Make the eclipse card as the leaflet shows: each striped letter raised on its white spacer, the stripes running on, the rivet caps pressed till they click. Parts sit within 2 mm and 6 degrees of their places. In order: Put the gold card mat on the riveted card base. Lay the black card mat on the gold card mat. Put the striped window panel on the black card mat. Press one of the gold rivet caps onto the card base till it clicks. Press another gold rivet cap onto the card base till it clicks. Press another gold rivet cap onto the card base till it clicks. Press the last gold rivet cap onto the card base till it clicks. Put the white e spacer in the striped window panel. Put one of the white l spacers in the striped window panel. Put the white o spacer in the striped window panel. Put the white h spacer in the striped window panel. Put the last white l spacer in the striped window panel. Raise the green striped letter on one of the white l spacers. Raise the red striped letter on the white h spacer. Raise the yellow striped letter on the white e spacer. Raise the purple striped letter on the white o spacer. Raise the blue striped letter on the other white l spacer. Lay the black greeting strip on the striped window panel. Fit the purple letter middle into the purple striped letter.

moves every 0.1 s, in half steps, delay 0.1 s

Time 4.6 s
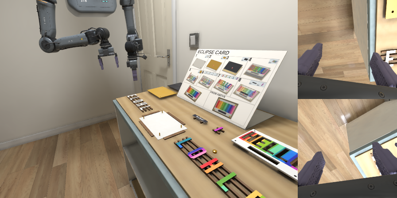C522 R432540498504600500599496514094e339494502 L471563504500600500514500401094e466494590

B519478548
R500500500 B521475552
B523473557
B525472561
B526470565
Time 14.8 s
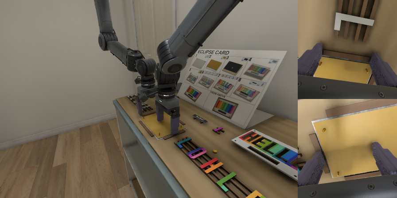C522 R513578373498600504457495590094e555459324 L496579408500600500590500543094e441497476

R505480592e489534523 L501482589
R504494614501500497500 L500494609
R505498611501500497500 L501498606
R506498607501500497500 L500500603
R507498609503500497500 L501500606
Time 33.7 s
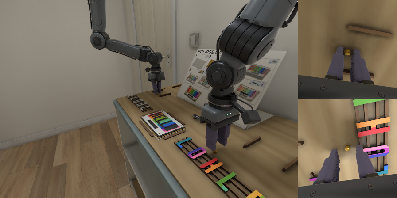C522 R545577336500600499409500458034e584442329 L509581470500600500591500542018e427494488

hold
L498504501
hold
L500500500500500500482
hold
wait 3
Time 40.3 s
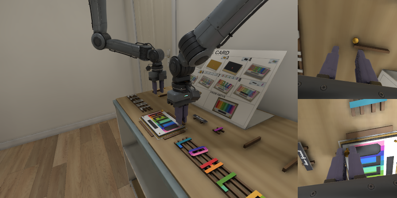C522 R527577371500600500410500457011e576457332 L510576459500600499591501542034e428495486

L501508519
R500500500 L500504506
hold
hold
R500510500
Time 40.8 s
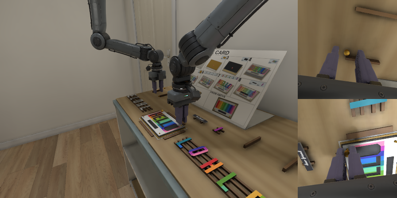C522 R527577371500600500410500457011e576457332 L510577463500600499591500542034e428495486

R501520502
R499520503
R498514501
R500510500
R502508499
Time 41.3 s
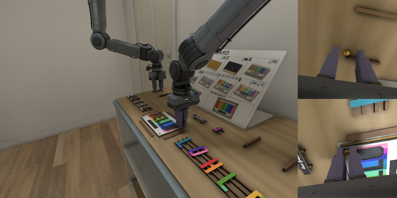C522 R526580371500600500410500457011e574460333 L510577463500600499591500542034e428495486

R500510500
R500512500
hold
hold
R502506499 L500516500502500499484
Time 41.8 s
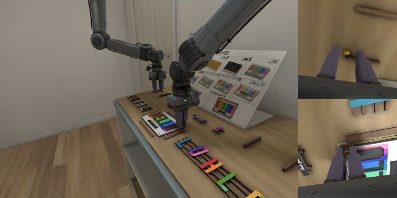C522 R526581371500600500410500457011e574460333 L510577463500600499591500542034e428495486

R502502499 L500530500
R502500499 L501530502
L500522500
hold
L500502500
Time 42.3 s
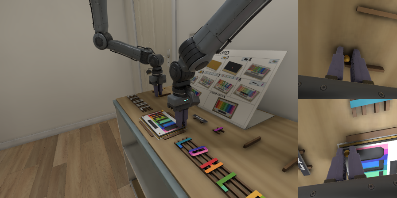C522 R527581371500600500410500457011e574460333 L510583463500600500591500542018e431495489

hold
R500500500500500500510 L499500498500500500482
R500500500500500500508
L500500500
hold
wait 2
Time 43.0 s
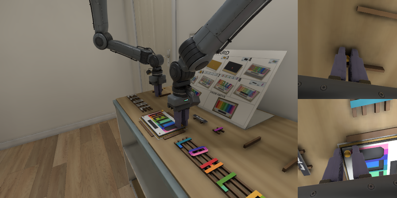C522 R527581371500600500410500457019e574460333 L510583463500600500591500542011e431495489

R500492496 L500488500
R499474485 L499464498
R498470460500500500540 L493454477
R496484431500500500540 L483466442
R497498413499500498540 L471482417
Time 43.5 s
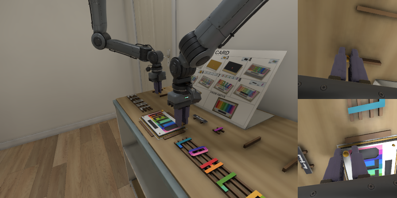C522 R526576365500600500410500457019e576454330 L509576459500600500590500543011e428494487

R496500410500500500540 L468494409
R496500422500500500540 L467500406
R497500441500500500540 L468500403
R497500465500500500532 L466500404
L469500405
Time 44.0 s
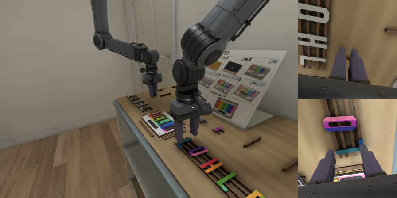C522 R525576345500600500410500457059e575450327 L500575433500600501591500542011e433495488

R501500497 L469500405
L468500403
L468498403
L469498405
L472504421
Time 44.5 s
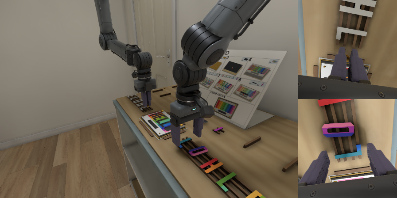C522 R525576344500600500410500457074e575450327 L491575407500600501591499542011e443497478

L481510443
L491510469
L496506489
hold
hold
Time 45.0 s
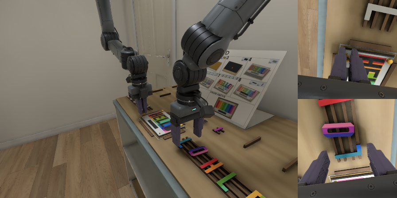C522 R525576344500600500410500457074e575450327 L487577396500600500591500543011e445497473

hold
L502510499
L504520499
L502518499
L500514500
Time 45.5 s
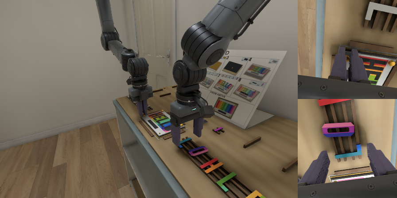C522 R525576344500600500410500457074e575450327 L488580396500600500591500542011e446497472

L500510500
L500508500
L500510500
L501512502
hold
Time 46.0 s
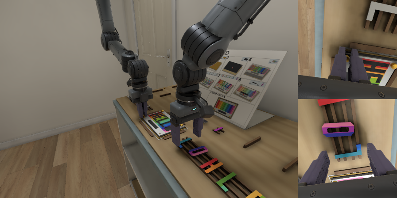C522 R525576344500600500410500457074e575450327 L488581396500600500591500542011e446497471

hold
R502484495 L502506499
R506472487 L502502499500498500510
R516476468 L502502499500500500508
R522488456 L502502499500500500500
R520496456
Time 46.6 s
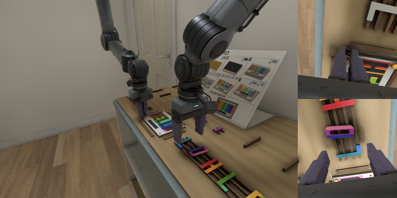C522 R528572340500600500410500457074e578445326 L488581396500600500591500542020e446497471

R514500469
R507500485 L499500503
hold
hold
L501496502
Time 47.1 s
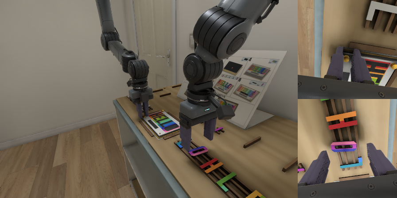C522 R530572334500600500410500457074e579444326 L488581396500600500590500543019e446497471

L504478509
L507464523500500500515
L518474553
L528490581
L534500596
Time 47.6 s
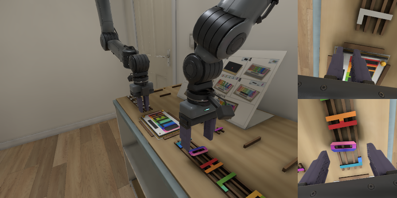C522 R530572334500600500410500457074e579444326 L490575402500600500590500543019e444497476

L531502595
R499500498 L533500594
L533500594
L532502597
L532502597
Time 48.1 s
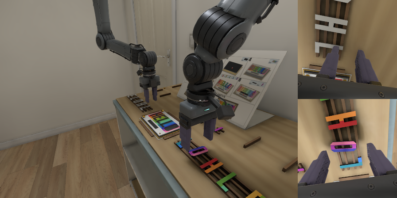C522 R530572334500600500410500457074e579444326 L500575431500600500590500543034e433495487

L534500596
L533500594
L533500594
L534500596
L534500596
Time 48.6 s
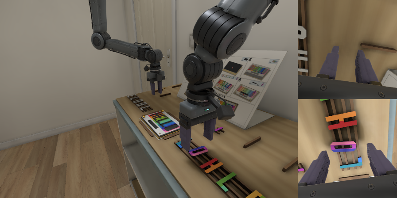C522 R530572334500600500410500457074e579444326 L508575455500600500590500543034e429495487

L533500594
L533500594
L533500594
L534500596e533504496
L532500591
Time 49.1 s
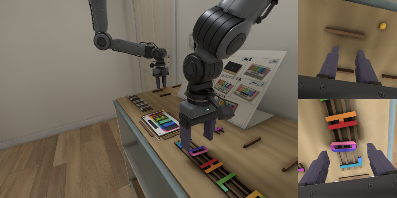C522 R530572334500600500410500457074e579444326 L517576481500600500590500543034e433496485

L523506568
L515510546
L506506521
L502502506
hold
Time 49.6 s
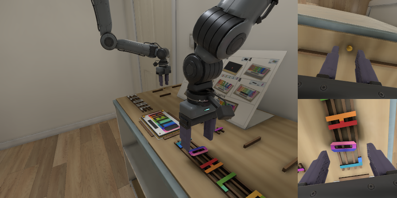C522 R530572334500600500410500457074e579444326 L523577497500600500590500543034e440496487

hold
L501516504500500500484
L504530505
L502530506
L501522502
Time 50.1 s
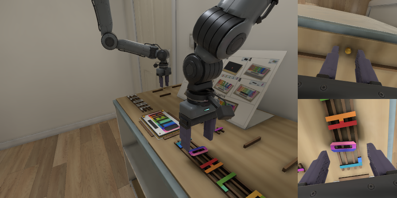C522 R530572334500600500410500457074e579444326 L523581498500600500590500543034e442496490

L499512498
L499504498
hold
L501500502500500500482
hold
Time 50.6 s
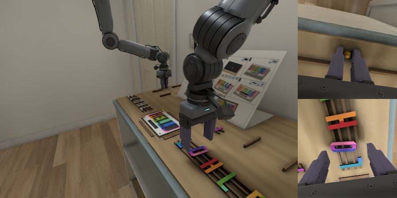C522 R530572334500600500410500457074e579444326 L523583498500600500590500543018e442495490

L500500500
hold
L499496498
L499472496
L497452486
L484462452500496500500
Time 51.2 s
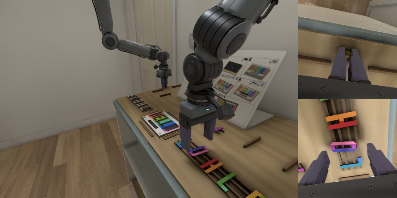C522 R530572334500600500410500457074e579444326 L523579498500600500590500543011e440496488

L473482416501494502500
L465496396501494502500
L467500395500494500500
L468500397497492499500
L468500397498492501500
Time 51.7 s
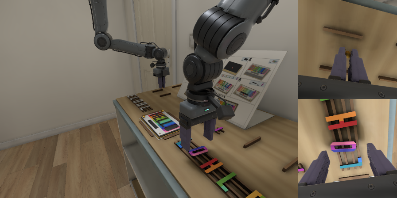C522 R530572334500600500410500457074e579444326 L516575477500600501588500547011e432495484

L467500395500494500500
L467500395500494500500
L466500397500494500500
L468500397500494500500
L468500397498492501500
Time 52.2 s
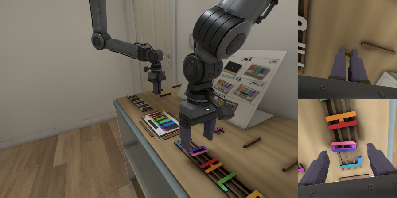C522 R530572334500600500410500457074e579444326 L507575448500600500585500553011e430495486

L467500395498492501500
L467500395500494500500
L468500397500494500500
L468500397500494500500
L467498401500494500500
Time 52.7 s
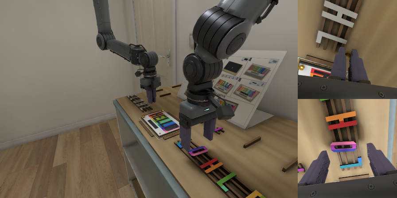C522 R530572334500600500410500457074e579444326 L498576419500600500581500558011e438496482

L475498422498494501500
L481500445498496501500
L491500471
hold
L500500500
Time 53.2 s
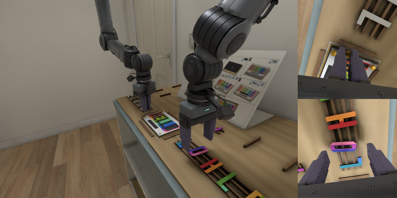C522 R530572334500600500410500457074e579444326 L492575401500600500579500562011e444497473

hold
hold
hold
B499497497
B496486489
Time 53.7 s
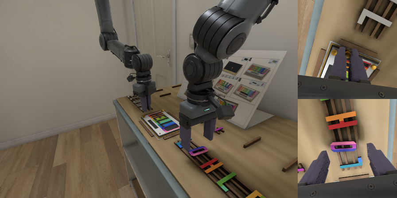C522 R530572334500600500409500458074e579444326 L492576401499600500579500561011e444497473

B491472479
B487459469
B484451462
B482447458
B482447458
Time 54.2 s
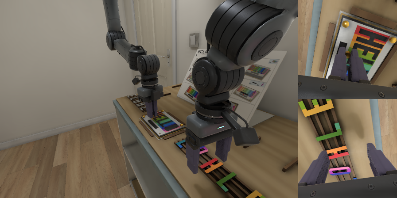C522 R530572308500600500405500469074e577444294 L500576379500600500586500552011e461497457

B484451462
B488460469
B492473479
L498500505 B496487490
hold
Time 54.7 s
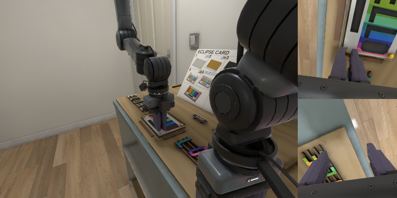C522 R527572286500600500402500479074e573444268 L505575359500600500590500543011e474497441

hold
hold
hold
hold
hold
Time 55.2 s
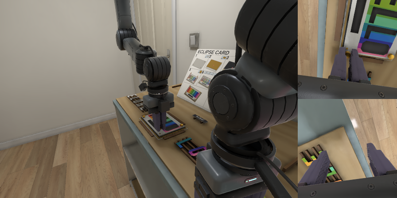C522 R527572287500600500402500478074e573444269 L505575360500600500590500543011e474497442

L498512501
L498522501
L498522501
L500518500
L500514500
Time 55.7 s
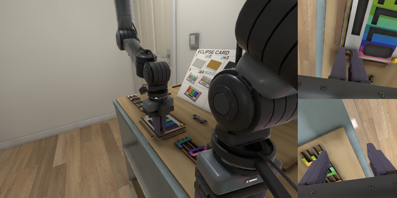C522 R527572287500600500402500478074e573444268 L504579360499600500590500543011e474497441

L500510500
L500510500
L500512500
hold
L500510500
hold
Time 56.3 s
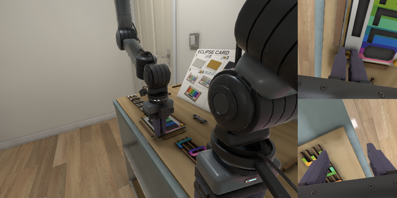C522 R527572287500600500402500478074e573444268 L504581360500600500590500543011e474497440

hold
R511502517500496500500 L500506500
R524504536500490500500 L500502500499500498510
R536506555500484500500 L500500500499500498508
R542508566500480500500
R546510572500480500500
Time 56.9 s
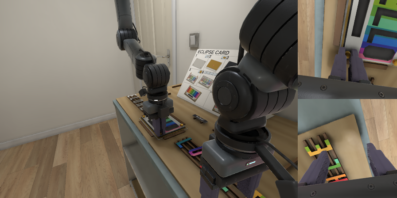C522 R534573298500600500405500468074e576445270 L504581360500600500590500543011e474497441

R542510567500482500500
R532514550500486500500
R518516532500490500500
R507510514
L501496502
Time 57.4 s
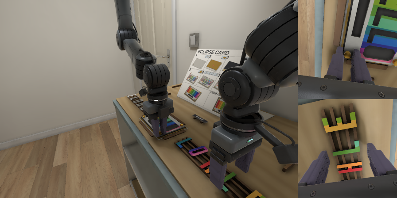C522 R541577310500600500410500457074e578448272 L504581360500600500590500543019e474497441

R500500500 L497478510
L490464525500500500540
L479474557500500500540
L469492588501500502540
L466500603501500502540
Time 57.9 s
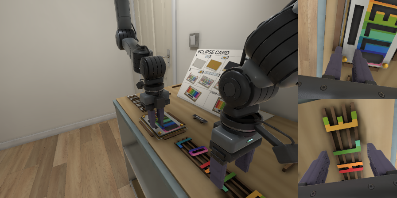C522 R541576310500600500410500457074e578448273 L501575369500600500590500543031e472497449

L466500603500500500536
L465500601
L463502601
L465502601
L465500601
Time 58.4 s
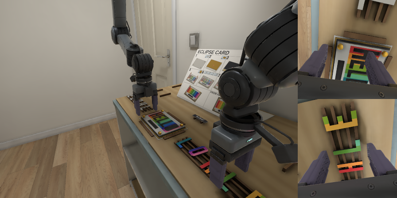C522 R541576310500600500410500457074e578448272 L491575400500600500590500543074e459487479

L466500603
L463500601
L465500601
L465500601
L466500603
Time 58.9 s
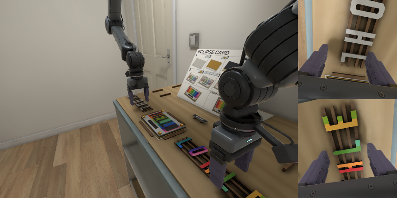C522 R541576310500600500410500457074e578448272 L481575428500600500590500543074e448471497

L466500603
L465500601
L464500599e478434538
L465500601
L467502596
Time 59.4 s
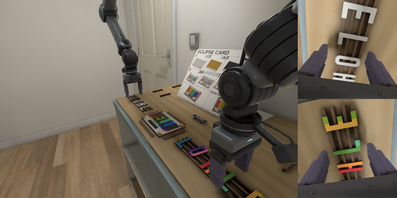C522 R541576310500600500410500457074e578448273 L471575456500600500590500543074e440453508

L474506574
L482510549
L492508524
hold
hold
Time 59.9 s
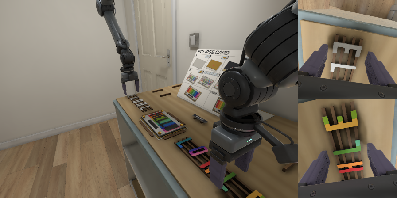C522 R541577310500600500410500457074e578448273 L467576468500600500590500543074e437447511

hold
L501512497500500500492
L499524498
L500526500
L500518500
L500510500
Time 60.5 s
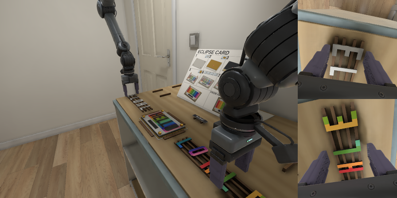C522 R541577310500600500410500457074e578448273 L467581468500600500590500543066e439451509

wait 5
L500500500500500500460
L500500500500500500460
L500500500500500500460
hold
hold
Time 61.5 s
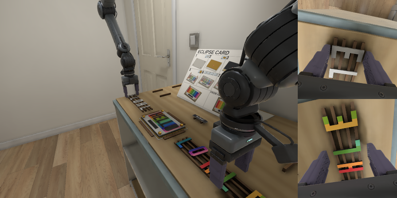C522 R541577310500600500410500457074e578448273 L467582468500600500590500543060e439451509

L500500500500500500490
L502490495500500500490
L507470485500500500490
L520468463
L535484434
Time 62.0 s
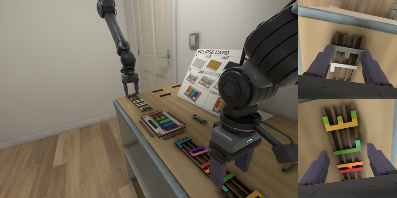C522 R541577310500600500410500457074e578448273 L469577464500600500590500543059e438450509

L547496410
L550500404e536564476
L547500408e540564470
L547500410e537564463
L546502406
